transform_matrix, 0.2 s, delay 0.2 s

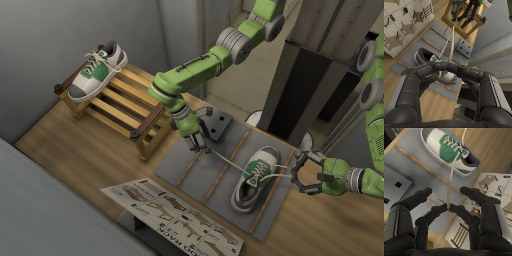R 543 -169 196, 1 50 -87, 78 53 32, 53, tips 19 -38 147, 18 31 147, -18 5 142, -18 -6 142. L 503 116 270, -1 -75 -66, -83 -36 42, 0, tips 17 3 130, 18 -6 131, -18 -31 146, -18 38 147. Base. Camera 880 50 1024, -39 -30 -87, -55 84 -4
right matrix: -0.621 0.784 0.011 0.543 0.684 0.535 0.496 -0.169 0.383 0.315 -0.868 0.196; gripper: 0.053; thumb: 0.019 -0.038 0.147; index: 0.018 0.031 0.147; middle: -0.018 0.005 0.142; ring: -0.018 -0.006 0.142
left matrix: 0.557 -0.831 -0.006 0.503 -0.550 -0.363 -0.752 0.116 0.622 0.422 -0.660 0.270; gripper: 0.000; thumb: 0.017 0.003 0.130; index: 0.018 -0.006 0.131; middle: -0.018 -0.031 0.146; ring: -0.018 0.038 0.147
base: 0.000 0.000 0.000

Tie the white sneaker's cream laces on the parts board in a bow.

right matrix: -0.878 0.478 0.010 0.563 0.418 0.758 0.500 -0.141 0.231 0.444 -0.866 0.234; thumb: 0.019 -0.037 0.146; middle: -0.018 -0.004 0.137; ring: -0.018 0.004 0.137
left matrix: 0.656 -0.755 0.024 0.509 -0.481 -0.442 -0.757 0.112 0.582 0.485 -0.653 0.284; thumb: 0.018 -0.013 0.116; index: 0.018 0.022 0.108; middle: -0.018 -0.031 0.147; ring: -0.018 0.038 0.146
